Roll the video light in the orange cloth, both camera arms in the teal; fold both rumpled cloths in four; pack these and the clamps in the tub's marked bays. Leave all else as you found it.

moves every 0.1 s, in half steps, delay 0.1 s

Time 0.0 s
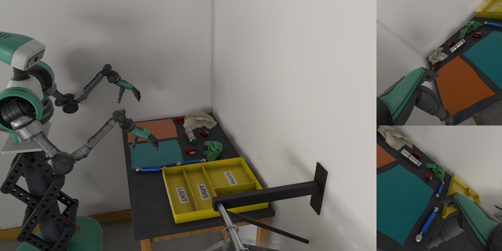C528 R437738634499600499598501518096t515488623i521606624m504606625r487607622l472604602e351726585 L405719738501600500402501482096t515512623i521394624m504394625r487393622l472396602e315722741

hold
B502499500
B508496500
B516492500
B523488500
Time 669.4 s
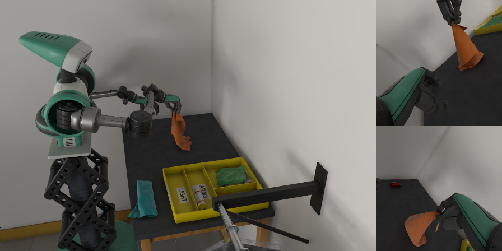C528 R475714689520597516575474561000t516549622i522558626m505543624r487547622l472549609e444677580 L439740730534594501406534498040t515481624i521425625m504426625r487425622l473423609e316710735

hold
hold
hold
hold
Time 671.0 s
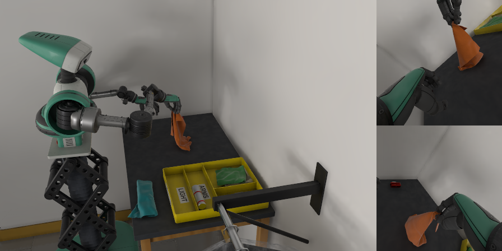C528 R475714689520597516575474561000t516549622i522558626m505543624r487547622l472549609e444677580 L439740730534594501406534498040t515481624i521425625m504426625r487425622l473423609e316710735

hold
hold
hold
hold
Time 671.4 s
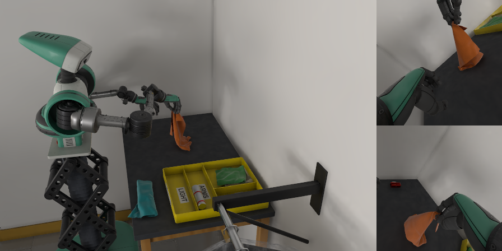C528 R475714689520597516575474561000t516549622i522558626m505543624r487547622l472549609e444677580 L439740730534594501406534498040t515481624i521425625m504426625r487425622l473423609e316710735

R510502493500504500500
R519504486500508500500
R529508478501514502500
R534510475500518503500
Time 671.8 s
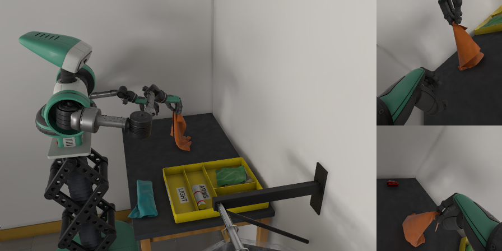C528 R477714687521597515577474558000t516549622i522558626m505543624r487547622l472549609e444677580 L439740730534594501406534498040t515481624i521425625m504426625r487425622l473423609e316710735

R534514472498520501500
R534514472498520501500
R534516472498520501500
R532514473500518500500
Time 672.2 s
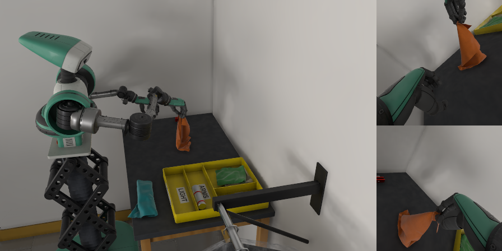C528 R484717682521597512585476547000t516549622i522558627m505543624r487547622l472549609e443679578 L439740730534594501406534498040t515481624i521425625m504426625r487425622l473423609e316710735

R531518472500516500500e500502493
R530520470498514501500
R530520470498514501500
R530522470500514503500
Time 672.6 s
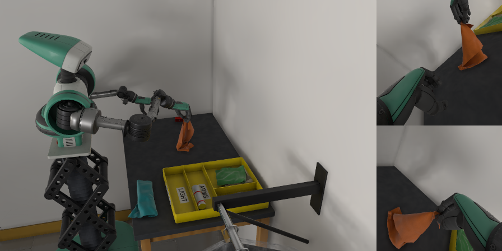C528 R491721676522597509590477538000t516549622i522558627m505543624r487547622l472549609e443680577 L439740730534594501406534498040t515481624i521425625m504426625r487425622l473423609e316710735

R528524471500514503500
R528524471498514501500
R526524471498514501500
R524526469498514501500
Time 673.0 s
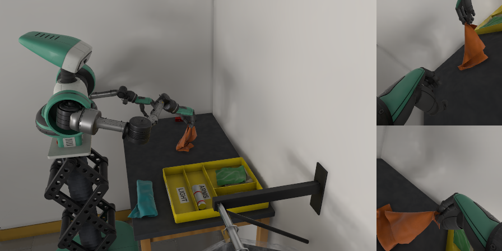C528 R497726669521598506593478529000t516549622i522558627m505543624r487547622l472549609e443682576 L439740730534594501406534498040t515481624i521425625m504426625r487425622l473423609e316710735

R522528469501514502500
R520528470501514502500e498506491
R517528470498510501500
R517528470498508501500
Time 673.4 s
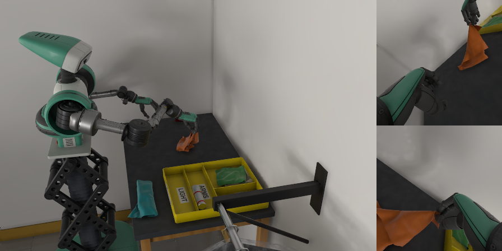C528 R501732663520598505596479519000t516549622i522558627m505543624r487547622l472549609e442684574 L439740730534594501406534498040t515481624i521425625m504426625r487425622l473423609e316710735

R516530471500506503500
R516532471500506503500
R516532471
R514534469500504500500
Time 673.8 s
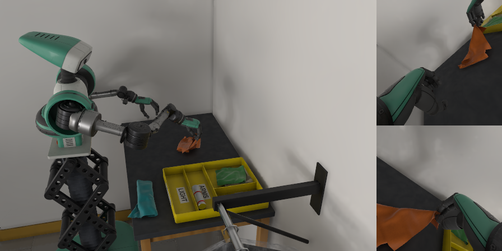C528 R504738657519598503597481515000t516549622i522558627m505543624r487547622l472549609e441686572 L439740730534594501406534498040t515481624i521425625m504426625r487425622l473423609e316710735

R513534470501506502500
R511534472500506503500
R510532473498506501500
R508530477498504501500
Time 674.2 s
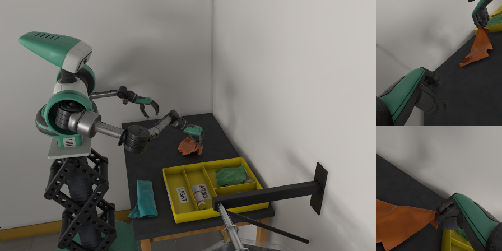C528 R507745651518598502598482512000t516549622i522558627m505543624r487547622l472549609e440688569 L439740730534594501406534498040t515481624i521425625m504426625r487425622l473423609e316710735

R506524481500504500500e497502492
R504518485
R501510492500502500500
hold
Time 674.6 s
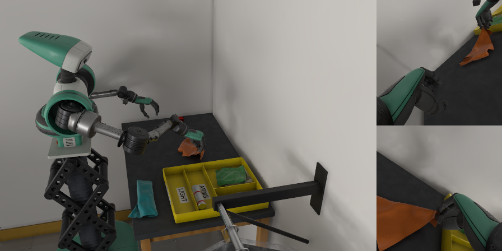C528 R508750647518598502598482510000t516549622i522558627m505543624r487547622l472549609e439689567 L439740730534594501406534498040t515481624i521425625m504426625r487425622l473423609e316710735

hold
R500498500
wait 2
R502500499503496500500 L507504482500498500500t500498500i500503500m500503500r500503500l500502500
R500500497506492501500 L515508464500494497500i500501500m500501500r500504500l500504500
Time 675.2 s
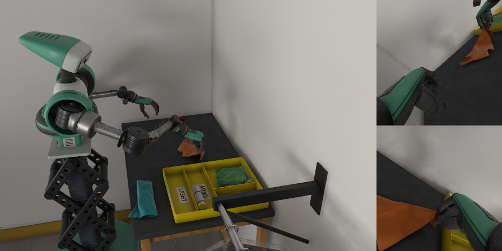C528 R508750647518598502598482510000t516549622i522558627m505543624r487547622l472549609e439690567 L439740730534594501406534498040t515481624i521425625m504426625r487425622l473423609e316710735

R500500497507490502500 L525512444502490496500t500492499i500504499m500502499
R499500498508486504500 L532514433502488496500t500497500i500503500m500502500
R500500497510486503500 L535516426501488494500t500495500i500503500m500502500
R502500496510486503500 L535516426501488494500t500501501i500500501
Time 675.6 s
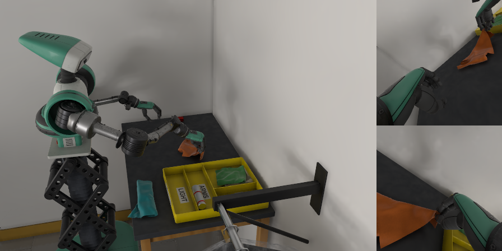C528 R508750647515598508597483517000t516549622i522558627m505543624r487547622l472549609e439690564 L444742719537593504407537491032t515476624i521429625m504429625r487429622l473427609e320719727

R500498497510486503500 L535518426501488494500t500497500i500502500m500501500
R500498497510484503500 L536518428501488494500t500502500i500499500
R499498498510484503500 L537518430501488494500i500499500
R500498497510486503500 L537518430501488494500i500499500
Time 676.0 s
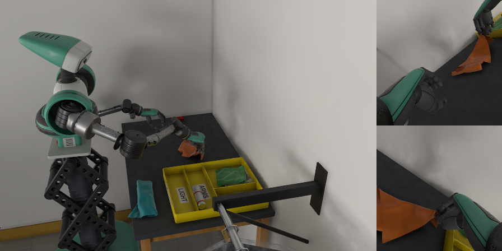C528 R508750647512598516595484526000t516549622i522558627m505543624r487547622l472549609e438689560 L452746704540591507410541484030t515475624i521430625m504430625r487429622l473427609e328731711

R502498499508486501500 L537518430501488494500e534522439
R500500497508488501500 L536520431501488494500e538516467
R502500499508490501500 L537520432504488495500e545512484
R500498500507492502500 L538520431504490495500e550510487
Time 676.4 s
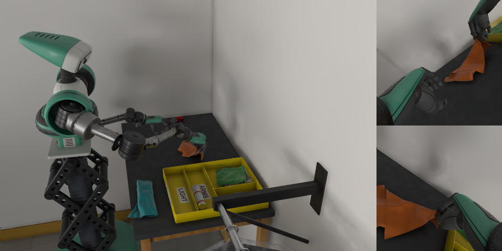C528 R508750647509597523593483533000t516549622i522558627m505543624r487547622l472549609e437689557 L459750690542590511413544476032t515477624i521429625m504430625r487429622l473427609e335736698

R502496499506492501500 L541518432502490496500e556506488
R500498497504492502500 L540520433502490496500e560504490
R500500497505492504500 L541520434502488496500e565502494
R500498500505492504500 L541522434501488494500e570500493
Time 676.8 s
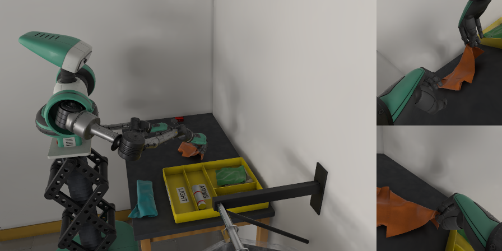C528 R508750647507596527591483538000t516549622i522558627m505543624r487547622l472549609e437688555 L467754677544588517417547470032t515477624i521429625m504430625r487429622l473427609e347737695

R500498500505492504500 L543522438501490494500e574496492
R500500500504494502500 L544526442502490496500e577492492
R502498499503496500500 L544524449500492497500e578488494
R500498500502496499500 L542526459499492498500e574484495
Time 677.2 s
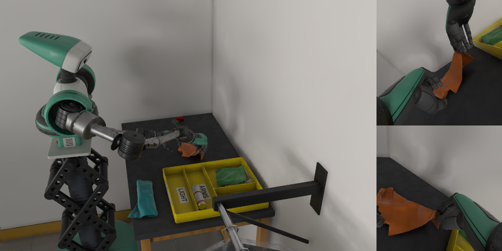C528 R508749647504595530589483542000t516549622i522558627m505543624r487547622l472549609e437687555 L476759664545587521421550465032t515477624i521429625m504430625r487429622l473427609e361737694

R500496500 L536522471e556486488
R500498500500498500500 L527518480500496500500
L513510488
hold
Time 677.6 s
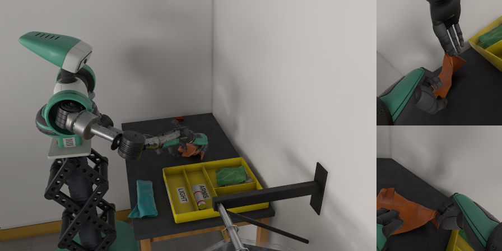C528 R508749647503595531588483543000t516549622i522558627m505543624r487547622l472549609e437687554 L482763659545586522422550462032t515477624i521429625m504430625r487429622l473427609e373734691

L500498500
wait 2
L500500500
L501500502t500503500i500497500m500496500r500497500l500497500
L504496505t500504500i500496500m500495500r500496500l500496500
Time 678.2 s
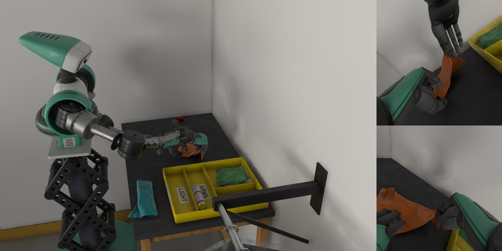C528 R508749647503595531588483544000t516549622i522558627m505543624r487547622l472549609e437687554 L483763658545587522423550462032t515477624i521429625m504430625r487429622l473427609e374734690

L508492511t500504500r500496500l500496500
L512490516
L517492520
L518496521
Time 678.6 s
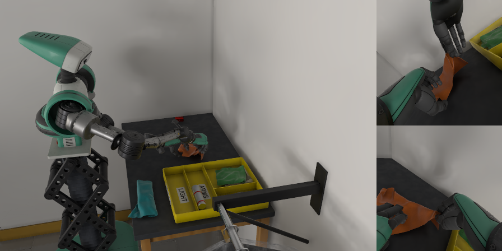C528 R508749647503595531588483544000t516549622i522558627m505543624r487547622l472549609e437687554 L485762660545587522422550462040t515481624i521426625m504425625r487425622l473423609e374734691

L520500523
L520502520
L516504515
L512510509
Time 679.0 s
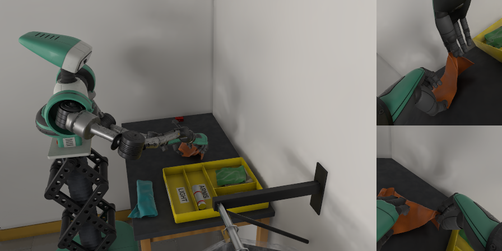C528 R508749647503595531588483544000t516549622i522558627m505543624r487547622l472549609e437687554 L489762665545586523422550462041t515481624i521426625m504425625r487425622l473423609e377733692

L505514504
L503508500
L500502500
hold
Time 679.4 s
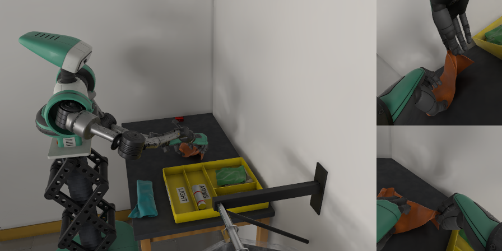C528 R508749647503595531588483544000t516549622i522558627m505543624r487547622l472549609e437687554 L490764665545586522423550462041t515481624i521426625m504425625r487425622l473423609e377732692

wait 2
L500502500
L500504500
L500506500
L500506500
L500500500
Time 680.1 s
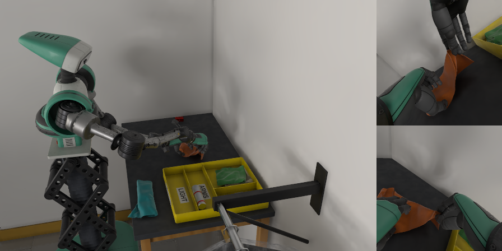C528 R508749647503595531588483544000t516549622i522558627m505543624r487547622l472549609e437687554 L490764665545586522423550462039t515480624i521426625m504425625r487425622l473423609e377732692

Lt500503501
hold
hold
hold
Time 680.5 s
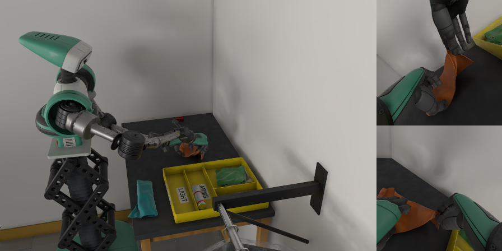C528 R508749647503595531588483544000t516549622i522558627m505543624r487547622l472549609e437687554 L490764665545587522422550462040t515480624i521426625m504425625r487425622l473423609e377732692

Lt500503500
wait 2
R500500500 L495502496
R500502500 L490504493t501504501
R496504498 L482504489
R494504495 L478504484
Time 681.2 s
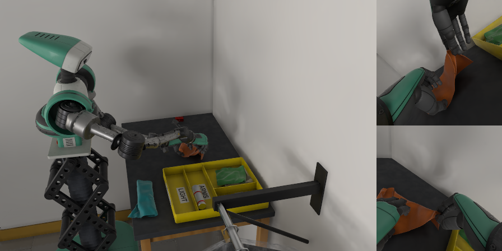C528 R508749647503595531588483544000t516549622i522558627m505543624r487547622l472549609e437687554 L489764664545586522423550462039t515479624i521426625m504425625r487425622l473423609e377733692

R490502493 L475504484
R488502491 L475502484t500507500
R487502490 L475504486
R484502489 L474504489t499508500
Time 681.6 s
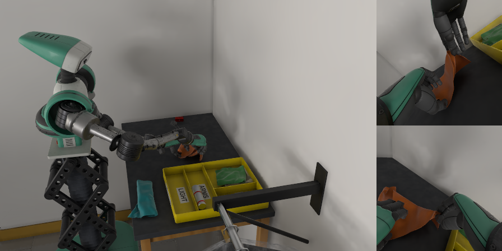C528 R506750645503595531588483544000t516549622i522558627m505543624r487547622l472549609e436687553 L484764661545586522423550461039t516479624i521426625m504425625r487425622l473423609e374734691

R483502488 L474504492
R483504488 L475504494
R482504486 L476504495
R481504484 L476504495t499508501
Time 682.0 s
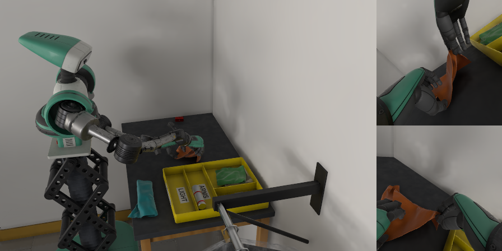C528 R503751643504595531588483544000t516549622i522558627m505543624r487547622l472549609e434688549 L480764660545586522423550461040t515480624i521426625m504425625r487425622l473423609e370735691

R476504485 L476504495
R477504482 L478504497
R478502484 L478506497
R479502486 L480506497
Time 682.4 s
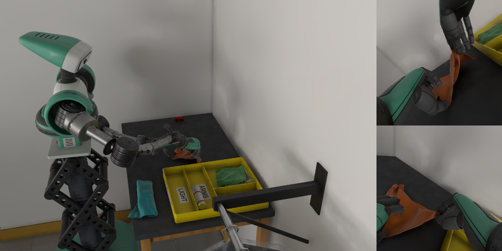C528 R498752640504595531588483543000t516549622i522558627m505543624r487547622l472549609e432689545 L475764659545586522423550461040t515481624i521426625m504425625r487425622l473423609e367736692

R482502489 L486504498
R487502490 L489504498t499508501
R494500495
hold
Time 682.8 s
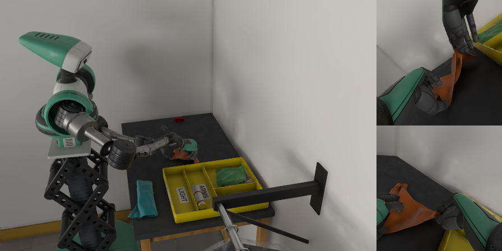C528 R495752637504595531588483543000t516549622i522558627m505543624r487547622l472549609e429689541 L473764659545587522423550461040t515481625i521426625m504425625r487425622l473423609e365736692

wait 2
R500500500
L498506501500502503500t499501500i500503500m500502500r500503500l500502500
R500500500500500503500 L500508500499506508500t500493500i500508500m500508500r500508500l500508500
R500502500500500507500 L502512499496512515500t500495500i500505500m500506500r500506500l500506500e508496517
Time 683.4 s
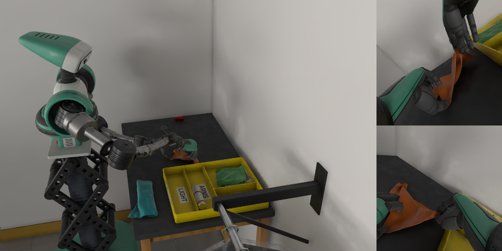C528 R495752637503595531588483544000t516549622i522558627m505543624r487547622l472549609e429689541 L472764659545587522422550462039t515480625i521426625m504425625r487425622l473423609e365736693

R500502500500500507500 L504510499494516519500t500494499m500501500r500505500l500505500e517494530
R501500502500500507500 L502508499494516519500t501489497i500506498m500502499r500505500l500505500e523490538
R501502502500498507500 L500508500494516519500t501484496i500509498m500504499e518492531
R501500502500498507500 L499506498494516519500t501486496e514492522
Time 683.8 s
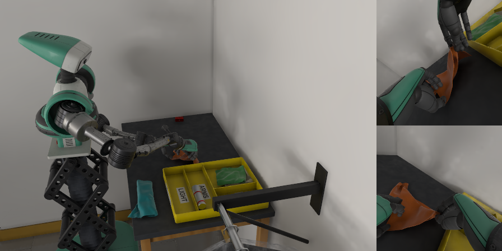C528 R494752637499595531589487544000t516549622i522558627m505543624r487547622l472549609e430688541 L472766658536592515414539468023t515469623i521433625m504430625r487433622l473431609e367735697

R499502498500500507500 L498502497494516522500i500505499m500504499r500502500l500502500
R499500498500500507500 L498500497493516520500t500495498i500504499m500504499r500503500l500503500
R500500500500500507500 L499502498494516519500t500497500r500503500l500503500
R500500503500500507500 L499502498494516519500t499514505i500495502m500499501r500499500l500499500
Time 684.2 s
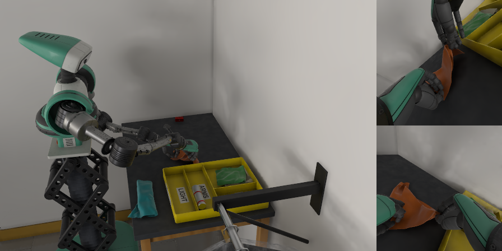C528 R494753637494595531589491544000t516549622i522558627m505543624r487547622l472549609e431687542 L471767657523597509406525477001t516455619i521442623m504436623r487437622l473435609e370734701

L500500500495510514500t499511504i500495502r500501500l500501500
Lt499513504i500495502m500499502r500498500l500498500
L499502498t499510503
Lt499510503
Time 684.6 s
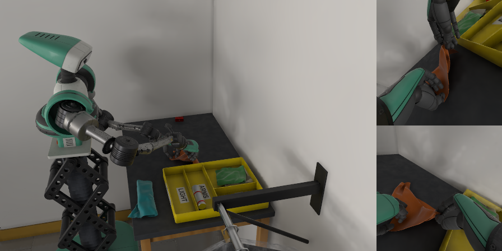C528 R494753638491595531590494544000t516549622i522558627m505543624r487547622l472549609e431686543 L471767657515599504403516484011t515463623i521437625m504436625r487438622l473436609e372733703

Lt500510502m500501500
Lt500509502
L500500500t500509501
hold
